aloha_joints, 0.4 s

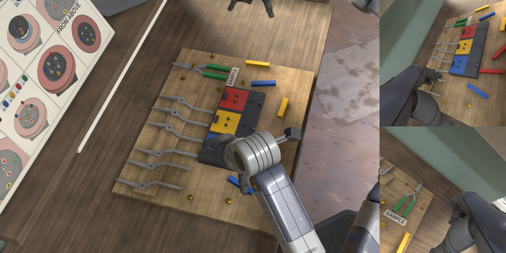R joints 59 72 -51 100 58 -96 22, 515 -317 201, 0 0 -100, 100 0 0, 72, tips 15 -12 123, 16 105 124, 6 44 78, -10 39 71, -22 39 63. L joints 64 70 -62 114 83 -86 -2, 429 193 163, 0 0 -100, -71 71 0, 96, tips 15 12 123, 21 -106 124, 4 -106 125, -13 -107 122, -28 -104 102. Torso joints 497. Base. Camera 267 815 1094, 24 -59 -77, -95 -32 -5
[1.116, 1.223, -1.083, 1.993, 1.443, -1.497, -0.036, 1.00, 0.015, 0.012, 0.123, 0.021, -0.106, 0.124, 0.004, -0.106, 0.125, -0.013, -0.107, 0.122, -0.028, -0.104, 0.102, 1.029, 1.253, -0.887, 1.749, 1.005, -1.684, 0.384, 0.75, 0.015, -0.012, 0.123, 0.016, 0.105, 0.124, 0.006, 0.044, 0.078, -0.010, 0.039, 0.071, -0.022, 0.039, 0.063, 0.497, 0.000, 0.000, 0.000]

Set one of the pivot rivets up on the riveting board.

[1.116, 1.222, -1.083, 1.992, 1.443, -1.496, -0.037, 1.00, 0.015, 0.012, 0.123, 0.021, -0.106, 0.124, 0.004, -0.106, 0.125, -0.013, -0.107, 0.122, -0.028, -0.104, 0.102, 0.997, 1.212, -0.946, 1.816, 0.889, -1.711, 0.561, 0.54, 0.015, 0.003, 0.123, 0.015, 0.090, 0.122, 0.006, 0.044, 0.074, -0.010, 0.040, 0.066, -0.021, 0.039, 0.059, 0.497, 0.000, 0.000, 0.000]
